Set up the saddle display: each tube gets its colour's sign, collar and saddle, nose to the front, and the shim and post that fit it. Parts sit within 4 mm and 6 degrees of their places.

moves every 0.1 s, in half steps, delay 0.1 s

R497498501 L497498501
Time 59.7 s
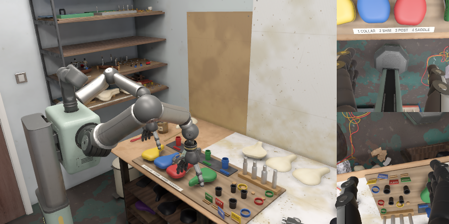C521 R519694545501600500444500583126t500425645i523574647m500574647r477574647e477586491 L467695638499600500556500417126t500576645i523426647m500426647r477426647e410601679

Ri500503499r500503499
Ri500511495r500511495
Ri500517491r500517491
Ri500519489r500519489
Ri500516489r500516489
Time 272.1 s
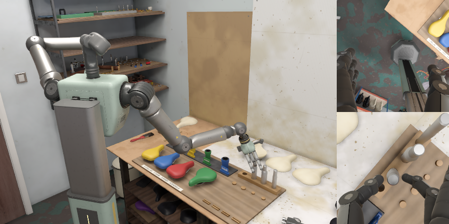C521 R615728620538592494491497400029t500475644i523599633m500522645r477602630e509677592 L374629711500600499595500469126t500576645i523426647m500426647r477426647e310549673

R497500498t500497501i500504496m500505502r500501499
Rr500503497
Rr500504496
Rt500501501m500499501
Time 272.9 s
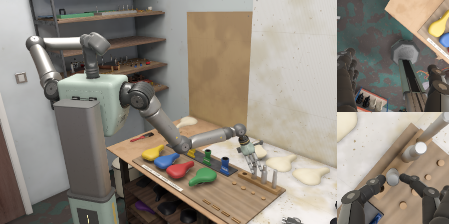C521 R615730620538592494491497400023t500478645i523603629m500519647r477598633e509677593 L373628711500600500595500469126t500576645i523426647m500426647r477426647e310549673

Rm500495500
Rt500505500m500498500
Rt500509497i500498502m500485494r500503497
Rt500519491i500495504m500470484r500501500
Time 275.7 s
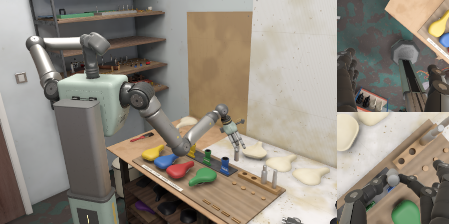C521 R592706645539592498506496400014t500484644i523578645m500515646r477583644e508678588 L373629711500600499595500469126t500576645i523426647m500426647r477426647e310549673

R437498563501488503500
R455506545500488500500
R470512531500490500500
R485508514502494501500
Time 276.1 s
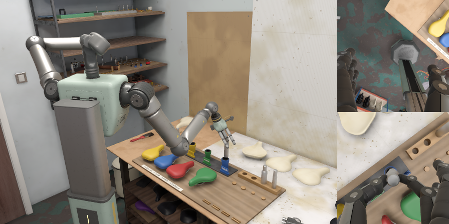C521 R581707657538592501514495401013t500484644i523578645m500515646r477583644e506679590 L373629712500600499595500469126t500576645i523426647m500426647r477426647e310549673

hold
hold
R499498497
hold
hold
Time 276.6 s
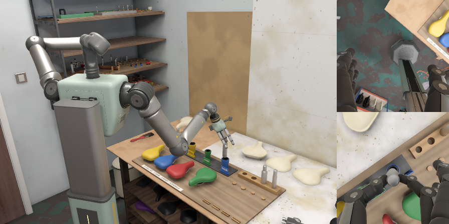C521 R579708659538593503516496401013t500484644i523578645m500515646r477583644e505680591 L373628711500600500595500469126t500576645i523426647m500426647r477426647e310549673

R499498497
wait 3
R499500497498500499500
R501504498
R501508498499500497500
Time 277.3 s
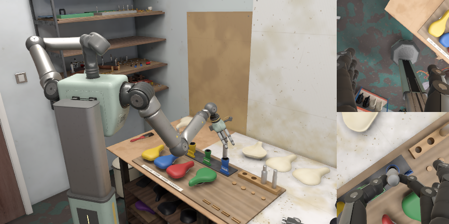C521 R580708659538592502516495401013t500484644i523578645m500515646r477583644e505680590 L373628711500600499595500469126t500576645i523426647m500426647r477426647e310549673

R499508497
R499508497
R499508497
R498508499
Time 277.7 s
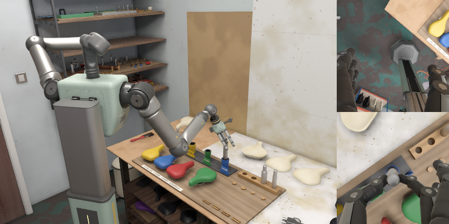C521 R580710659539592502516495401013t500484644i523578645m500515646r477583644e504680590 L373628711500600499595500469126t500576645i523426647m500426647r477426647e310549673

R498510499
R498510499
R498514496
R499498497
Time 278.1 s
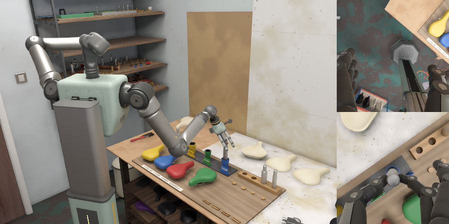C521 R580711659539592502516495401013t500484644i523578645m500515646r477583644e504680590 L373628711500600500595500469126t500576645i523426647m500426647r477426647e310549673

hold
hold
hold
hold
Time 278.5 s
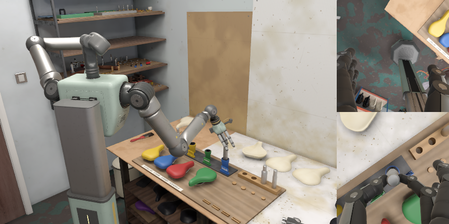C521 R580711659539592502516495401013t500484644i523578645m500515646r477583644e504680590 L373629712500600499595500469126t500576645i523426647m500426647r477426647e310549673

hold
Rt500513495m500478490r500503498
Rt500500499m500499500r500501500
Rt500499500m500501500
hold
Rt500500499
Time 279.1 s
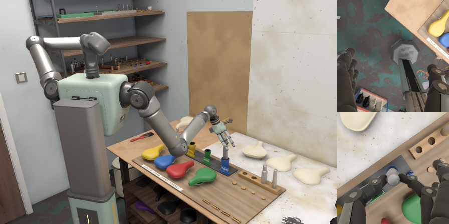C521 R580711658539592502516495401018t500482644i523578645m500517647r477583644e504680590 L373628711500600500595500469126t500576645i523426647m500426647r477426647e310549673

Rt500499500i500502499m500501500
Rt500496500i500505498m500503500r500503498
Ri500504498m500504499
R498498499i500504498m500502499r500503498
Ri500511494m500501500r500510494
Rt500499501i500512493r500511492
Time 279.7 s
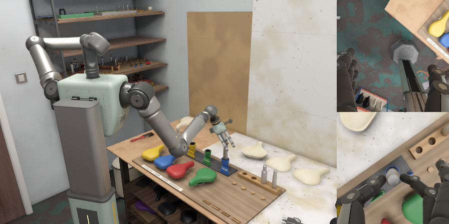C521 R580712658539592502516495401024t500478644i523582643m500521646r477586642e504680590 L373628711500600499595500469126t500576645i523426647m500426647r477426647e310549673

Ri500512492r500511492
Ri500510493r500509493
Ri500508494r500506495
Ri500506495
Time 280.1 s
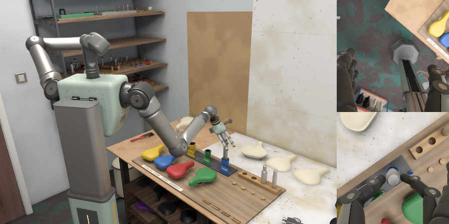C521 R580712659539592502516495401026t500477645i523596634m500521646r477599632e504680590 L373628711500600499595500469126t500576645i523426647m500426647r477426647e310549673

R498496499i500504497r500502498
R498486499
R499468497
R499456497r500502498
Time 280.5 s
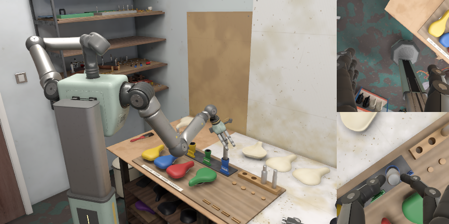C521 R580710659539592502516495401026t500477645i523603629m500521646r477601631e504680590 L373628711500600499595500469126t500576645i523426647m500426647r477426647e310549673

R497456498
R497466498r500503497
R499482497
hold
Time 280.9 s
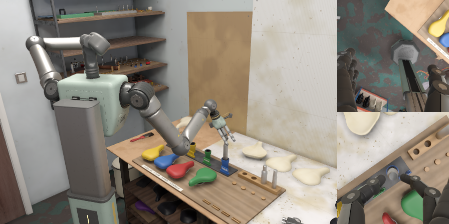C521 R580702659539592502516495401026t500477645i523603629m500521646r477601631e508678590 L373628711500600499595500469126t500576645i523426647m500426647r477426647e310549673

hold
R499498497497500501500t500502500m500499500r500502498
Rt500505500m500496500
R499496497
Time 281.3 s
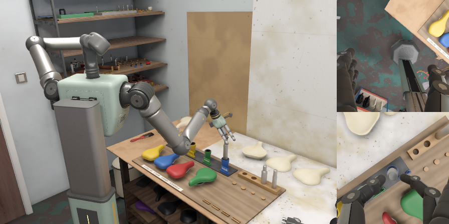C521 R580701658539592501516494401025t500478645i523603629m500521646r477600631e509678590 L373628711500600499595500469126t500576645i523426647m500426647r477426647e310549673

Rt500505500m500496500
R499498497t500505500m500496500
Rt500505500m500496500
R498500499t500505500m500496500
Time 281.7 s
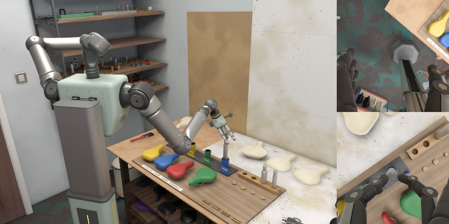C521 R580701658539592501516494401015t500483645i523603629m500516646r477600632e509678590 L373628711500600499595500469126t500576645i523426647m500426647r477426647e310549673

R498502499t500505500m500496500
R498508499t500505500m500496500
R499514497t500505500m500496500
R499520497t500505500m500495500
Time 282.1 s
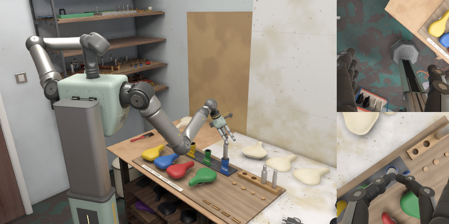C521 R580702658539592501516494401005t500489645i523603629m500512646r477600632e508678590 L373628711500600500595500469126t500576645i523426647m500426647r477426647e310549673

R497528498t500504500m500498500
R495540497t500505497i500499501m500491496r500502498
R498544496i500498502m500488495r500500499
R500544496t500505497i500497503m500487494r500499500
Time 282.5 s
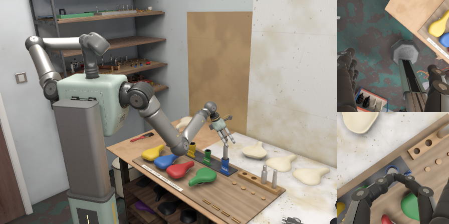C521 R580707658539592501516494401002t500493645i523602629m500513648r477600632e506679590 L373628711500600500595500469126t500576645i523426647m500426647r477426647e310549673

R499546497i500496503m500486494
R499544497t500507497m500485493r500501499
R499542495t500508497i500497502m500483493
R499542495t500509496i500495504m500482492r500502498
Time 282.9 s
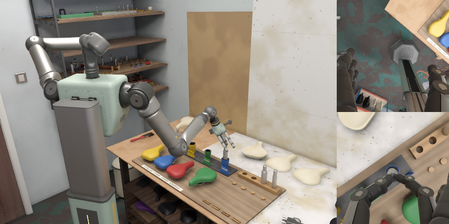C521 R580714659539592501516494402003t500492644i523598633m500512647r477595636e503681591 L373629711500600499595500469126t500576645i523426647m500426647r477426647e310549673

R498542496i500494504m500481491
R498534496t500510495m500480490r500502498
R500524496t500511495i500496502m500478489r500503498
hold
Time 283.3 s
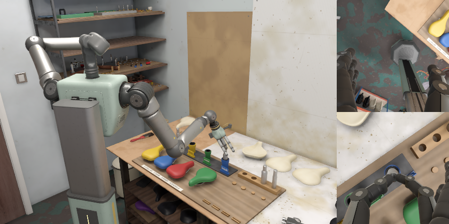C521 R580720659539592501516494401003t500492644i523592637m500512647r477592638e501682591 L373629711500600500595500469126t500576645i523426647m500426647r477426647e310549673

R499518495t500513494i500498501m500476488r500503498
Rt500514494i500498501m500475487r500501499
Rt500514493i500498502m500474486
R499516495t500515493i500498502m500473486r500499500
R499504495t500516492i500498502m500472484r500497502
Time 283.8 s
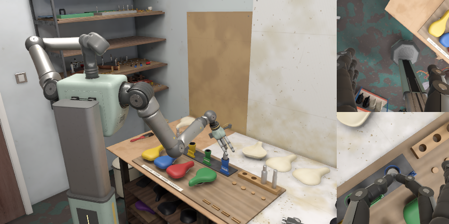C521 R580720659540592501516494401003t500492644i523589639m500512647r477594636e501682591 L373629711500600500595500469126t500576645i523426647m500426647r477426647e310549673

R499492495t500517492i500498501m500471484r500495503
R500490496t500518491i500498501m500470483r500494504
Ri500498501m500469482r500495503
Rt500513493i500498501m500480489r500495503
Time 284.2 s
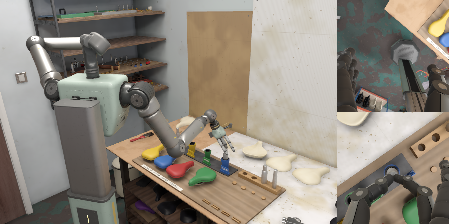C521 R580719658539592501516494402000t500494643i523586641m500506645r477590639e501682591 L374629712500600499595500469126t500576645i523426647m500426647r477426647e310549673

Rt500514493m500478488
Rt500515492m500477487
Rm500476486
Rt500516491m500474485
